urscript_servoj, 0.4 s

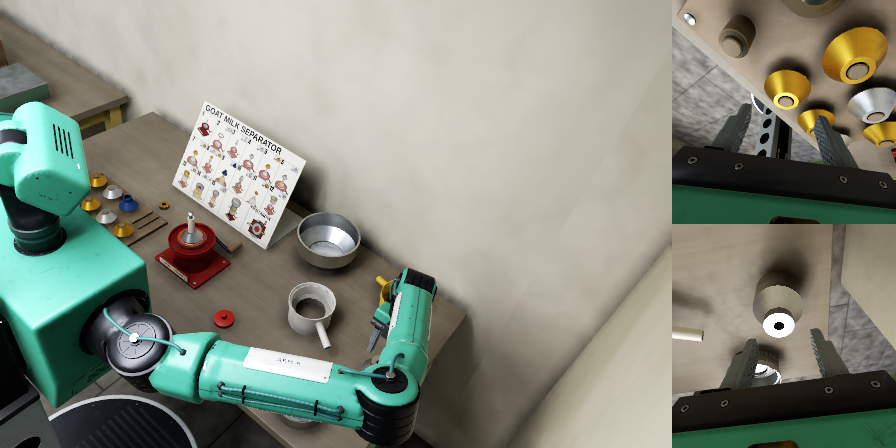R joints 108 65 -122 92 -77 88 -159, 529 -487 109, -27 -1 -96, 3 -100 1, 58. L joints 86 98 -104 115 105 -85 60, 315 496 63, -30 -30 -91, 72 -69 -1, 71. Torso joints 577. Base. Camera -201 -720 1171, 63 38 -67, 62 -77 15
servoj([1.8813, 1.1411, -2.1334, 1.6000, -1.3523, 1.5439, -2.7762]) # right
rq_move(120) # right
servoj([1.4942, 1.7118, -1.8176, 2.0071, 1.8297, -1.4888, 1.0430]) # left
rq_move(91) # left
set_torso([0.577])
set_base([0.000, 0.000, 0.0000])

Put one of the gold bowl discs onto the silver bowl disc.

servoj([1.8909, 1.1435, -2.1279, 1.6018, -1.3497, 1.5584, -2.7753]) # right
servoj([1.4697, 1.6949, -1.8570, 1.9875, 1.8185, -1.4253, 1.0193]) # left
set_torso([0.571])
set_base([0.000, 0.000, -0.0003])
